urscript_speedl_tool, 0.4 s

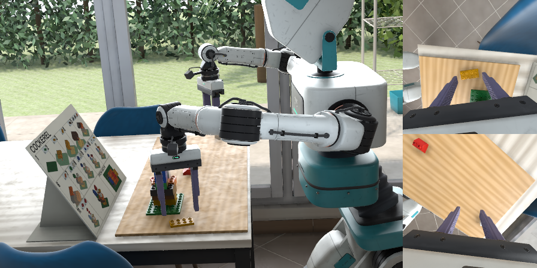R -5 639 2109, -1 100 -1, -41 1 91, 60. L -106 678 1487, 0 100 0, -99 0 -17, 76. Base. Camera 733, -2 30 95, 100 7 0

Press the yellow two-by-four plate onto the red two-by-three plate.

speedl(in_tool([-0.128, 0.144, 0.066, 0.00, -0.01, -0.19]), a=5) # right
rq_move(136) # right
speedl(in_tool([0.000, 0.000, 0.000, 0.00, 0.00, 0.00]), a=5) # left
rq_move(104) # left
set_base([0.000, 0.000, 0.000])
